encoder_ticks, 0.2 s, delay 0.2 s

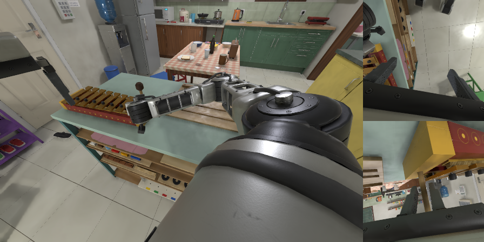R joints 60 54 -78 118 7 -96 97, 516 -309 94, 72 -51 -47, 58 82 0, 25. L joints 117 8 -93 77 -64 97 -109, 428 -21 275, 0 0 -100, 0 100 0, 110. Torso joints 383. Base. Head -51 44. Camera 92 -63 429, 45 -55 -70, -77 -63 0
2735,2657,1155,3388,2131,957,3147,25,3378,2135,995,2927,1317,3149,804,110,383,0,0,2048,1471,2553

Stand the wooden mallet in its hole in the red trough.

2727,2643,1164,3481,2132,852,3158,25,3377,2136,995,2927,1317,3149,804,110,383,0,0,2048,1471,2553
